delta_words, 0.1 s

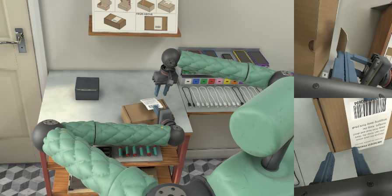R 144 933 1256, -12 99 4, -93 -10 -36, 36. L 119 945 1149, -34 10 93, -3 -99 10, 0. Base. Camera 1062, 5 61 79, 100 -8 0

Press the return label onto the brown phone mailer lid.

R left 47 down 11 near 18 tipaway 1 tipright 4 L left 2 down 19 near 1 tipaway 0 close 1 B500500499
